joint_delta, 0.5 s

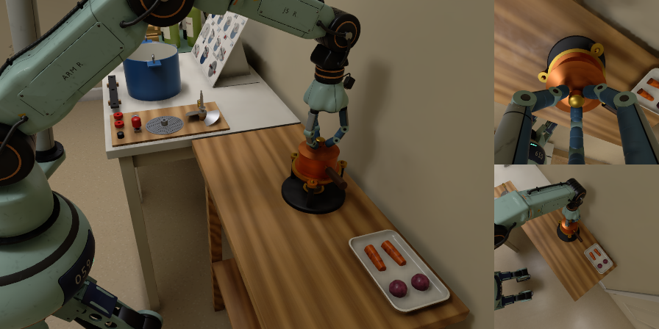R joints -26 37 67 -5 67 96, 538 259 155, 0 0 -100, 37 -93 0, 23, tips 0 -20 146, 16 9 146, -17 10 146. Torso joints 230. Camera 438 -534 626, -7 82 -57, 100 9 1

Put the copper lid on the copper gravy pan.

R496418582499500504567t500467501i529517501m471517501
